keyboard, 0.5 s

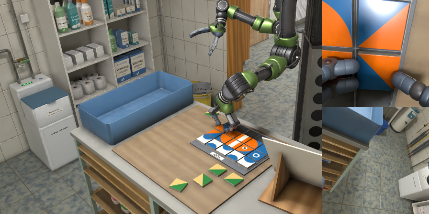R 159 619 1820, -79 50 -34, -60 -57 56, 126, tips 0 -75 146, 12 74 147, -12 74 147. L 184 791 1224, -1 100 2, -61 -2 79, 36, tips 0 27 129, 12 -26 131, -12 -26 131. Base. Camera 815, -5 48 88, 100 10 0

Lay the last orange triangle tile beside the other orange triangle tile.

L> r1 thumb 0 9 3 index 0 -5 2 middle 0 -5 2
